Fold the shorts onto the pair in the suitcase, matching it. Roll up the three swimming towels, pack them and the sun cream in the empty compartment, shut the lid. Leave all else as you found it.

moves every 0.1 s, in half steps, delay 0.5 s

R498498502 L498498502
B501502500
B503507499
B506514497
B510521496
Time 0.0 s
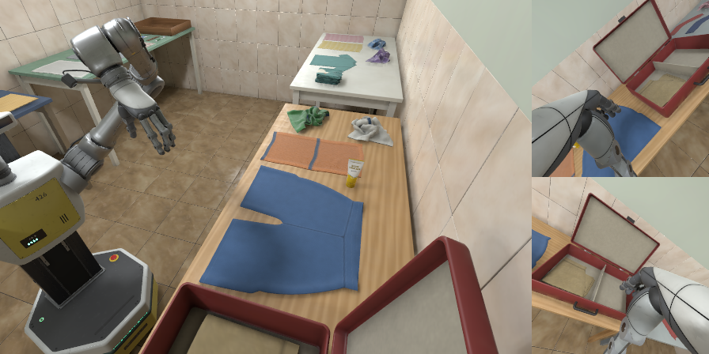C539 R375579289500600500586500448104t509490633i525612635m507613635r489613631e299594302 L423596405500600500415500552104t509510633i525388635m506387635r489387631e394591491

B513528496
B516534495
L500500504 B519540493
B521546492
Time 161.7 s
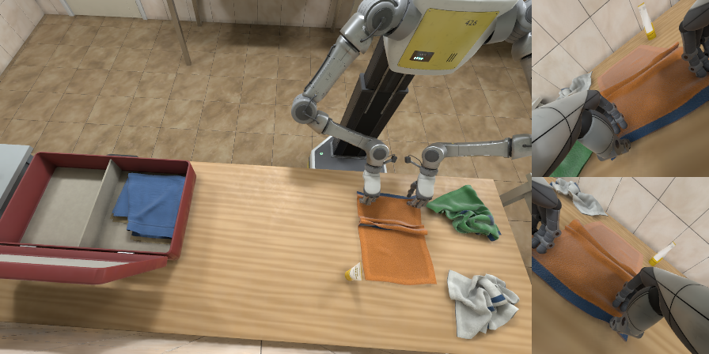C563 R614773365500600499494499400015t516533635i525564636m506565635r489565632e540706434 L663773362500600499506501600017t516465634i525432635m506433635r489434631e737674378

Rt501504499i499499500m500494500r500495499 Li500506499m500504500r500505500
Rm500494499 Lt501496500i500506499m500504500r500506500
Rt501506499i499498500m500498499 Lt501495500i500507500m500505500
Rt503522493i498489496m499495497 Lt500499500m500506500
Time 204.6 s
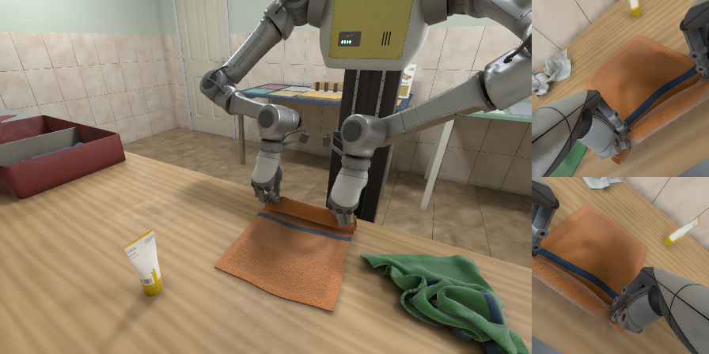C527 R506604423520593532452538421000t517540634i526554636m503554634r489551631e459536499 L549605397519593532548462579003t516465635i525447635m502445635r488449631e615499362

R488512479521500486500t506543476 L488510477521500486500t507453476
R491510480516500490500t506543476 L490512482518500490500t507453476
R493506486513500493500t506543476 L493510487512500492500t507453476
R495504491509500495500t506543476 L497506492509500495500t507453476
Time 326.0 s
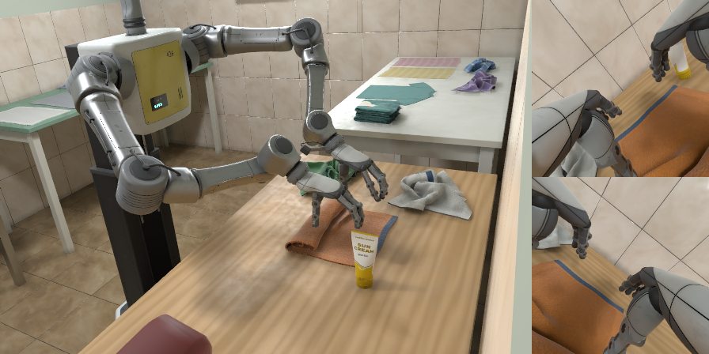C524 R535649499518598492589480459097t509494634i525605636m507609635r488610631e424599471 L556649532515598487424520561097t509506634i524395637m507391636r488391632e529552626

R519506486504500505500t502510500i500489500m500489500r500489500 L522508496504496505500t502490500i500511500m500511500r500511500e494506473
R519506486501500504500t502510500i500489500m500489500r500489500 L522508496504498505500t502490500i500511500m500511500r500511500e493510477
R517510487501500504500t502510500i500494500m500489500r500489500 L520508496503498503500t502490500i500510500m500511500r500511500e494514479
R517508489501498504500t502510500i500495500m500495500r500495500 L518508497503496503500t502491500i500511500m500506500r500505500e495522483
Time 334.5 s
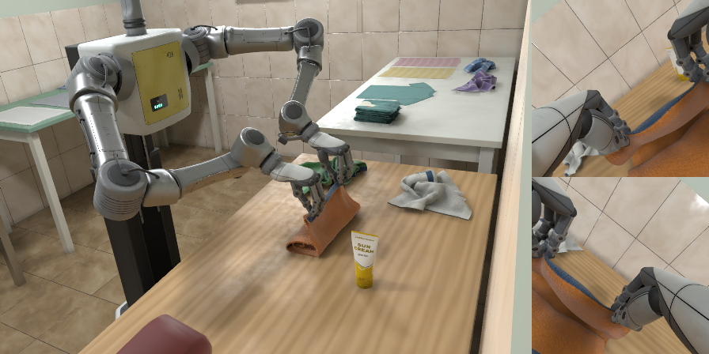C524 R519642504526596489588472462000t517540635i525556636m507557638r489551632e413599465 L541641544523596485420527553000t517460635i526445636m507446636r488448632e531553638

R462532520494500485500t506545475 L462532520490500486500t506455475e490558495
R464542519494500485500t506545475 L464542521490500486500t506455475e488564495
R472548517494500485500t506545475 L473550514492500486500t506455475e486562489
R481550512494500487500t506545475 L482552509492500488500t506455475e485560490
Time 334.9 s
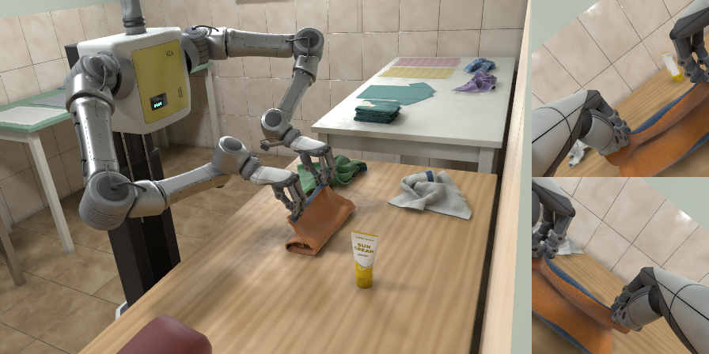C524 R508644510535592485585462464000t517541635i525556636m507557638r489551632e404606467 L531644550532593479422538551000t517460635i526445636m507446636r488448632e530561641

R490544507497500488500t506545475 L491544505493500490500t506455475e485548492
R493538504497498490500t506545475 L497536503496500493500t506455475
R495528504t506545475 L499528502496500495500t506455475
R497520503499500496500t506545475 L497520503t506455475e490530507
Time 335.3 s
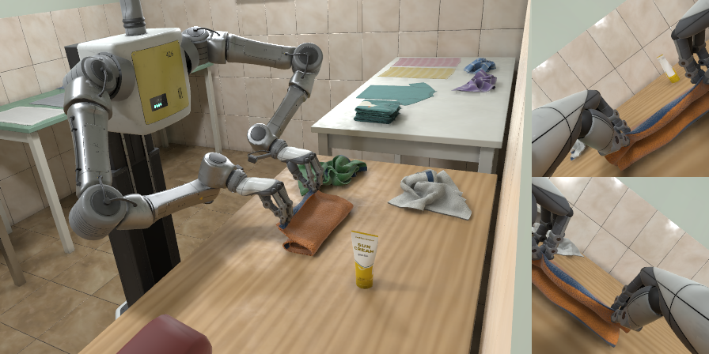C524 R501652514545587480580451466000t517541635i525556636m507557638r489551632e396614470 L523652554541587473427549547000t517460635i526445636m507446636r488448632e529573640

Rt506545475 L499510502499500498500t506455475
R498502501t506545475 Lt506455475
Rt506545475 L498498501t506455475
Rt506545475 Lt506455475
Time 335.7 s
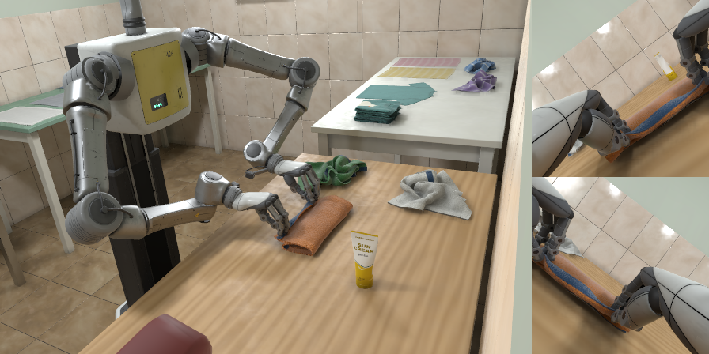C524 R499661515552583478576444468000t517541635i525556636m507557638r489551632e391620474 L522661554547583469431556545000t517460635i526445636m507446636r488448632e525584638

Rt506545475 Lt506455475
Rt506542477i495477488m498483490r500502500 Lt506457478i493524488m499515492r500499500
R499498502501500502500t503525488i498490494m499494494r500509501 L499498502501500502500t503474489i496510495m499503496r500491501
R497498503502500506500t499499497i500510499m499510497r500517501 L497498503504500505500t499500497i499489500m501488498r500485501
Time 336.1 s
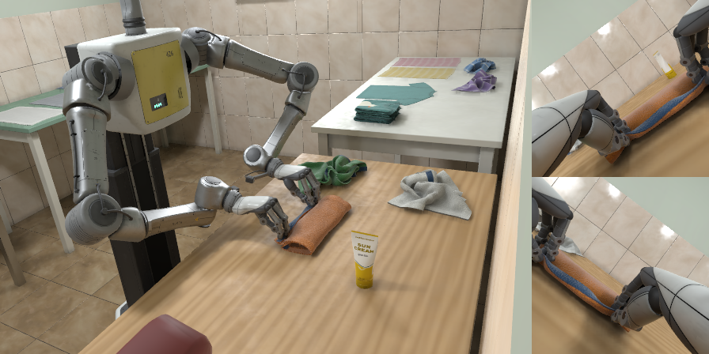C524 R499663515553582477575443468000t517541635i525556636m507557638r489551632e390621475 L522663555548582469431557545000t517460635i526445636m507446636r488448632e524588639

R495496504502500508500t498485500i500518500m498511497r500520501 L495496504504500507500t498514500i500482499m502478501r500483500
R493496504505500509500t497482501i499518500m499516499r500512499 L493496504505500509500t497517500i499482499m501484499r500483500
R491496505506500513500t497485501m500512500r500509499 L491498505508500512500i500487499m500489500r500490499
R491498505505500515500t499495500i500503500m500506501 L491498505510500512500t499505500i500496500m500498499
R493498506506500513500 L493496504507500510500
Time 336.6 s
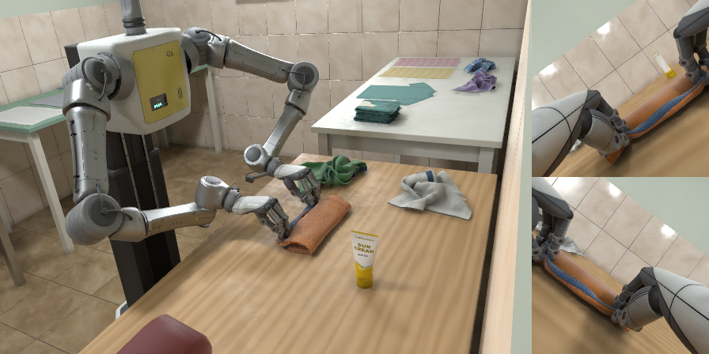C524 R498664515552583478576444467000t517542634i525558636m507559637r488556632e390621475 L522663555547583469431556545000t517459634i525443636m505443636r488444632e524588639

R495496506505500509500t500501500i500498500 L493496504505500509500t500499500i500502500m500501500
R495496504502500508500i500499500 L495498504504500507500i500501500
R496498501502500506500 L497498503504500505500e503488497
Le503490495
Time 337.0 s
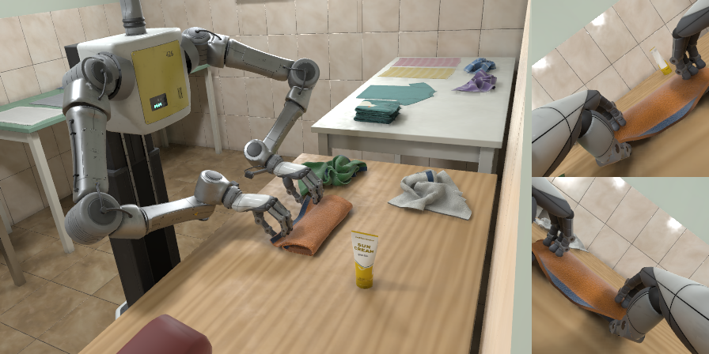C524 R497663516544588481580452466034t514526634i524577635m506575635r488574632e390620474 L520663556540588474426548548034t515474634i525424635m507424635r488425632e525585640

hold
hold
R497492503501500504500t500499500i500501500m500501500r500501500e510490493 L497492503503500503500t500501500i500499500m500498500r500498500
R495484504503500510500t499496500i500504500m500504500r500504500 L493486504507500508500t499505500i500495500m500495500r500495500
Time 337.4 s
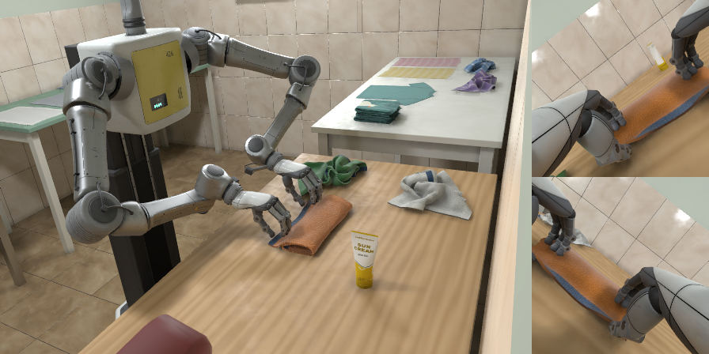C524 R496663517538591484584459464033t515526634i525575636m506575636r488576632e391619473 L519663556534591477424541550033t515474634i525425635m507425635r488425631e526583641

R495476504506500515500t499493500i500508500m500508500r500508500 L493478504508500512500t499508500i500492500m500492500r500491500
R495470504509500518500t498490500i500510500m500510500r500510500 L493470504511500517500t498510500i500490500m500490500r500490500
R499464502511500524500t498491500i500509500m500509500r500509500 L498462501515500523500t499509500i500491500m500491500r500491500e515436502
R506458498510500528500i500506500 L502458499516500527500e515426500
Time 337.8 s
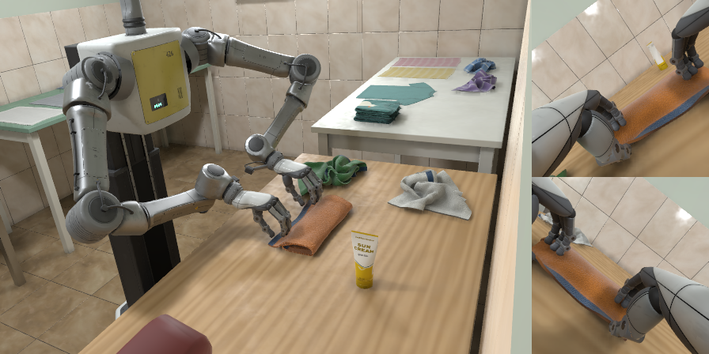C524 R495663517537592484584460464033t515526634i525575636m506575636r488576632e391619473 L519663556534592478423540550033t515474634i525425635m507425635r488425631e526582641

R509456495511500530500 L507456496518500526500e513422500
R513456494513500530500 L513456494518500526500e508424500
R515460494510500528500 L514460492516500525500e505432494
R515468495509500522500 L515468494512500519500e504442493
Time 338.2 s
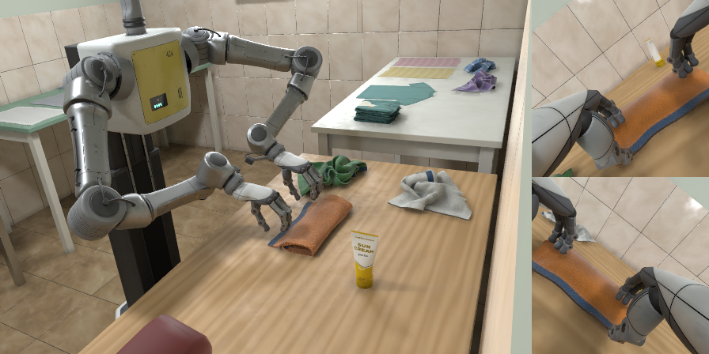C524 R494658517526596490588472462050t513518634i525584636m506584636r488585632e395615470 L517658557523596485419527553051t513483634i525416635m507415635r488415631e528576642

R515476495507500517500 L513476494508500514500
R511480495505500511500 L511482495507500510500
L505490496
R500496500
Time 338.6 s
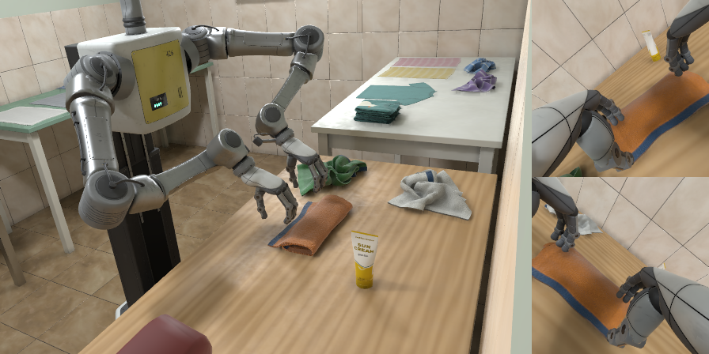C524 R496651516507600498592493461058t513514634i525588636m506588636r488588632e404605466 L518650557505600497416506555059t513487634i525412635m507411635r488411631e531559642

hold
L499498502
hold
hold
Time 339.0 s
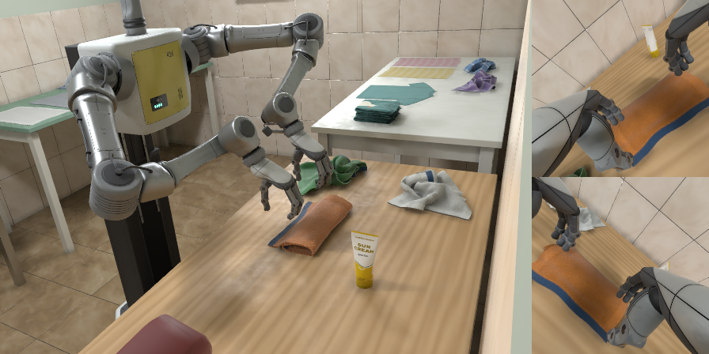C524 R498645515493600503592508461058t513514634i525588636m506588636r488588632e411598464 L521645555493600504417492554059t512487634i525412635m507411635r488411631e531549641

L499500502
hold
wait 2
R504498499t500497500i500502500m500502500r500503500 L504498499t500503500i500498500m500498500r500497500
R510498497t499494500i500506500m500506500r500506500 L510498497499502498500t499506500i500494500m500494500r500494500
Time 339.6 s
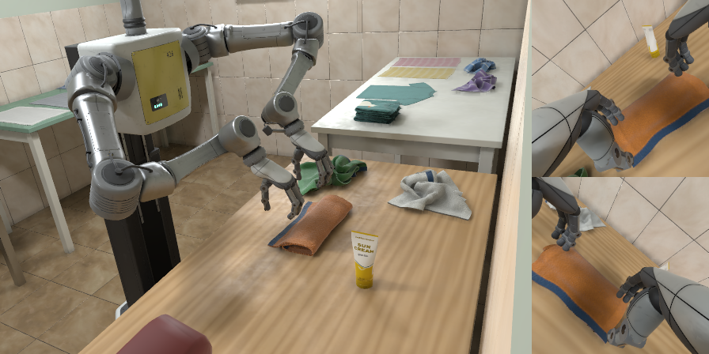C524 R498645515493600504592508461058t513514634i525588636m506588636r488588632e411598464 L521645555493600505417491554059t512487634i525412635m507411635r488411631e531549640

R513500496498500499500t499491500i500509500m500509500r500509500 L515500494t499509500i500491500m500491500r500491500
R517502495t498490500i500510500m500511500r500510500 L519502492498502499500t498510500i500489500m500489500r500490500
R522504491499502496500t498489500i500510500m500511500r500511500 L522504489497502497500t498511500i500489500m500489500r500489500
R526504488t498489500i500511500m500511500r500511500 L526504488497502497500t498511500i500489500m500489500r500489500
R524508489499502496500t498490499i500510499m500510499r500510500 L524506489497502497500t499509500i500491500m500491500r500491500
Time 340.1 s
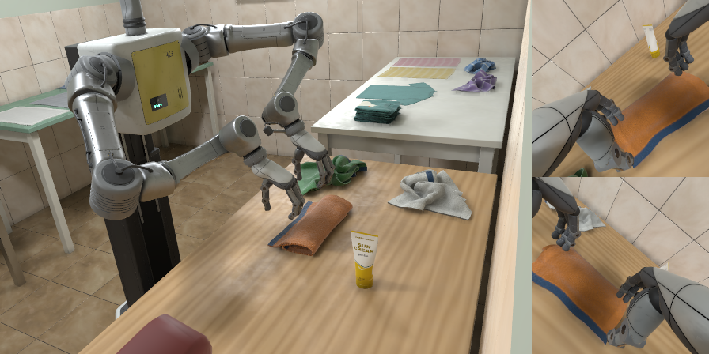C524 R499645515493600504592508461060t512512634i525589636m506589636r488590632e412598464 L522645555493600505417492555061t512488634i525410635m507410635r488409631e531549640

R522508491498502494500e506504505 L524508489497504497500e500508492
R521510494i500502500e511502507 L520510490497504497500t500502500
R519510494497500497500m500501500 L516510491497502497500
R513512496496502495500 L513514496499502496500
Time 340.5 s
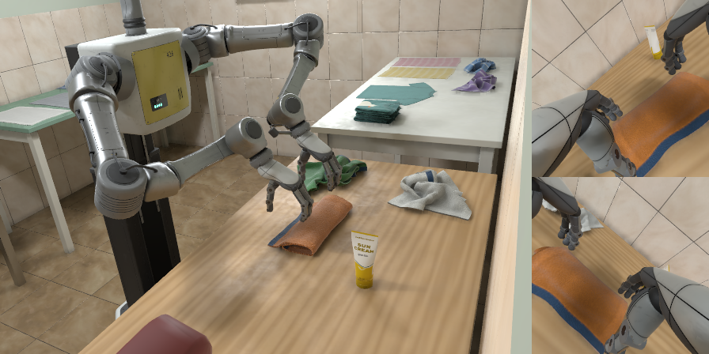C524 R504646513494600503592506460087t510499634i525602636m506603636r488603632e414598465 L527646553495600503417494556088t510501634i525397636m507397636r488396632e531550640

R510512497498502494500 L512514497497502497500
R506514498499500496500 L507512496497502497500
R502514499 L504514499497502497500
R500516500499500498500 L500516500
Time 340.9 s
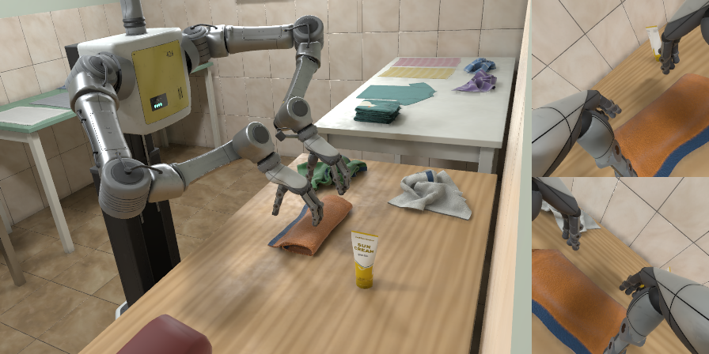C524 R510649511497600502591504459103t509492634i525611635m506611635r488611632e416599466 L532648550497600502419496558102t509508634i525389635m507390636r488389632e531551640

R500518500 L500518500
R500520500 L500520500
R500524500 L499524502
R498526501 L498526501e498518492
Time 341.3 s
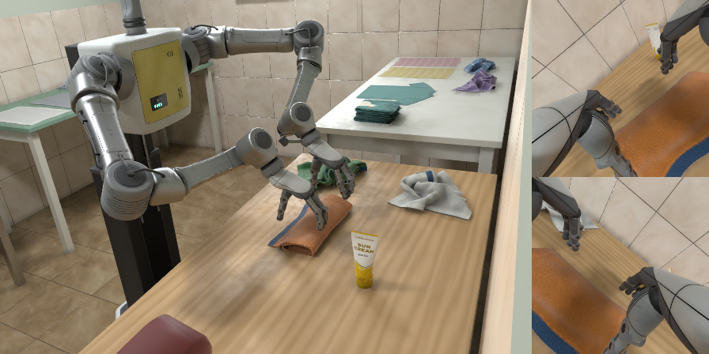C524 R512652510499600500591501459103t509492633i525610636m506611635r488611632e416601468 L535651548499600500420499560102t509508634i525389635m507390635r488389632e531555639

R498526501 L498526501
R498522501 L501524502
R499518502 L499520502
R499514502 L498514501
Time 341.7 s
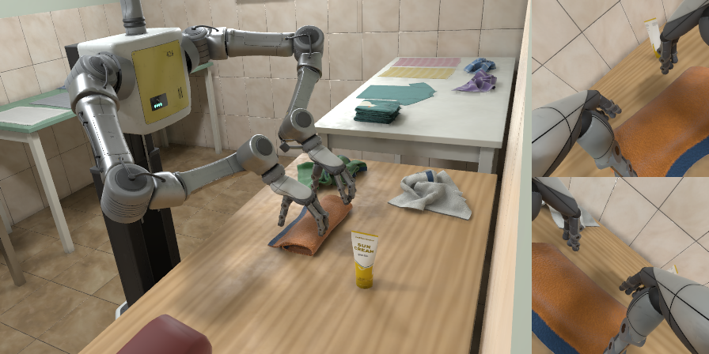C524 R512656509500600500591500459103t509492633i525610636m506611635r488611632e415603469 L535656548500600500420500560102t509508634i525389635m507390635r488389632e530559639

R498510501e505500503 L498510501
R498504501
L499500502
hold
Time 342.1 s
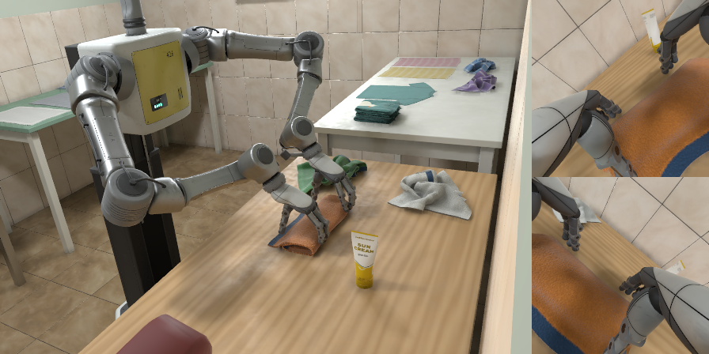C524 R512662509500600500591500459103t509492633i525610636m506611635r488611632e414606471 L535662548499600500420500560102t509508634i525389635m507390635r488389632e530564638

hold
Rt500503500i500499500m500498500 Lt500498500m500501500r501501500
Rt501506500i500495500m500494500r500496499 Lt501495500i500503500m500505500r501504500
Lr500504500
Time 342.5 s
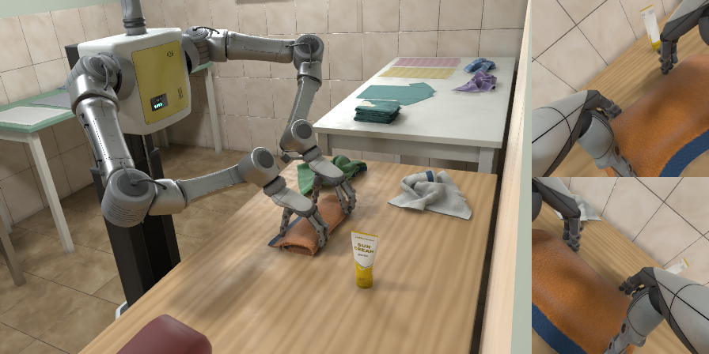C524 R512664509500600500591500459103t509492633i525610636m506611635r488611632e414607471 L535664548500600500420500560102t509508634i525389635m507390635r488389632e530566638

Rt501505500i500496500m500494500r500496500 Lt501496500i500503500m500505500r500504500
Rt501505500i500496500m500495500r500495500 Lt501496500i500504500m500505500r500504500
Rt501506500i500496500m500495500r500494500 Lt501495500i500504500m500505500r500504500
Rt501506500i500496500m500495500 Lt501495500i500504500m500505500r500504500
Rt501506500i500496499m500495500r500495500 Lt501495500i500503500m500505500r500504500
Rt501506500i500496499m500495500r500494500 Lt501495500i500504500m500505500r500504500
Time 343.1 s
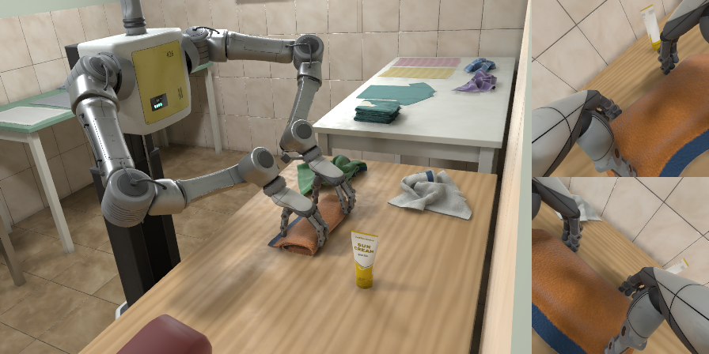C524 R512664509500600500591500459092t510497634i525606636m506606635r488607631e414607471 L535664548500600500420500560094t510503634i525393636m507394635r489393632e530566638

Rt501505500i500495500m500495500r500494500 Lt501495500m500505500r500504500
Rt501505500i500494500m500495500r500494500 Lt501495500i500503500m500505500r500504500
Rt501505500i500493500m500495500r500494500 Lt501495500i500504500m500505500r500504500
Rt501505500i500494500m500495500r500495500 Lt501495500m500505500r500504500
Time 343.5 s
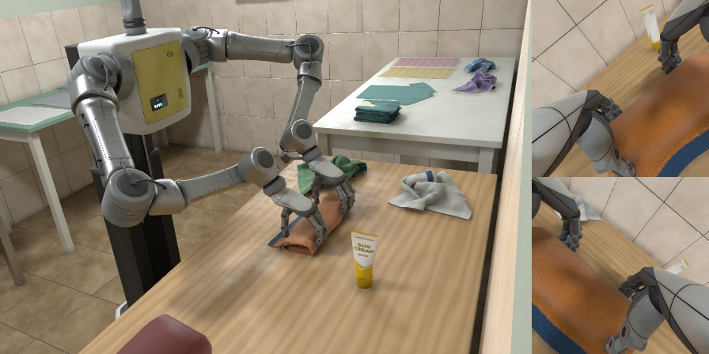C524 R512664509500600500591500459082t511502634i525601636m506601635r488602631e414607471 L535664548500600500420500560085t511499634i525397636m507399635r489397632e530566638

Rt501505500i500494500m500495500r500495500 Lt501495500i500504500m500505500r500505500
Ri500495500m500495500r500495500 Lt501496500i500504500m500505500r500505500
Rt501504500i500495500m500495500r500495500 Lt501496500m500505500r500505500
Rt501504500i500495500m500495500r500495500 Lt501496501i500504500m500505500r500505500
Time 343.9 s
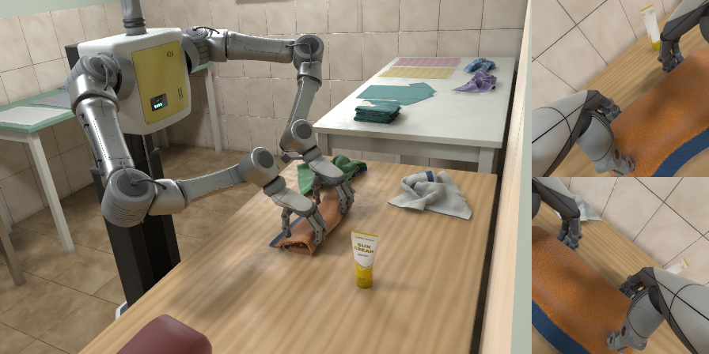C524 R512664509500600500591500459068t512510634i525595635m506594635r488595631e414607471 L535664548500600500420500560073t512492634i525401636m507406635r489402632e530566638

Ri500495500m500495500r500495500 Li500504500m500505500r500505500
Rt501503500i500495500m500495500r500495500 Lt501497500i500504500m500505500r500505500
Rt501504500i500496500m500495500r500495500 Lt501497500i500504500m500505500r500505500
Ri500496500m500495500r500495500 Lt501496500i500505500m500505500r500505500
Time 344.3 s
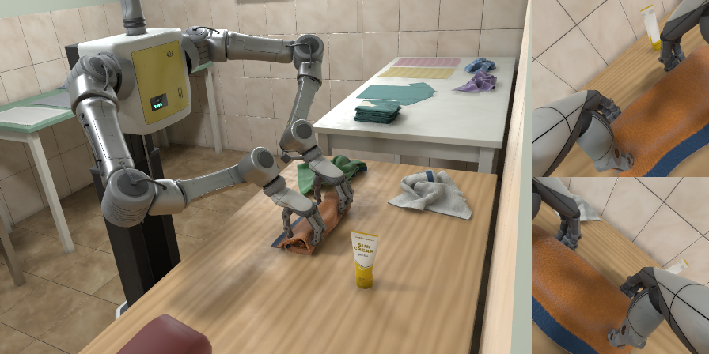C524 R512664509500600500591500459056t513515634i525587635m506588635r488588631e414607471 L535664548500600500420500560062t512487634i525406636m507412636r489408632e530566638

Rt501504500i500496500m500495500r500495500 Lt501496500i500505500m500506500r500505500
Ri500496500m500495500r500495500 Lt501496500i500505500m500506500r500505500
Rt501503500i500496500m500495500r500495500 Lt501495500i500506500m500506500r500506500
Rt501504500i500496500m500495500r500495500 Li500506500m500506500r500506500
